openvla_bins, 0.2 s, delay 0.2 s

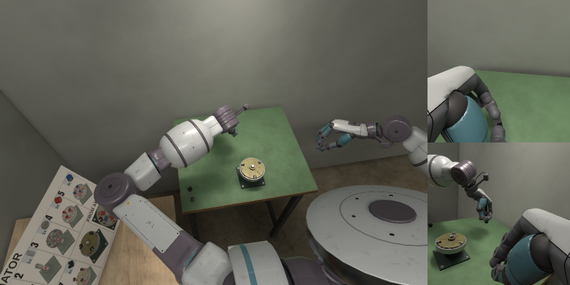R 434 15 1026, -48 62 62, -70 -70 16, 0, tips 20 51 152, 30 65 155, 5 64 154. L 72 -52 1185, 39 48 78, 61 51 -61, 5, tips 24 -38 134, 27 -72 135, 9 -55 85. Base. Camera 1029, 0 -58 -81

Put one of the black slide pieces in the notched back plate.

128 128 128 128 128 128 0 128 128 128 128 128 128 128 128 128 150 146 108 132 126 129 0 128 127 128 128 128 128 128 128 128 128 128 128
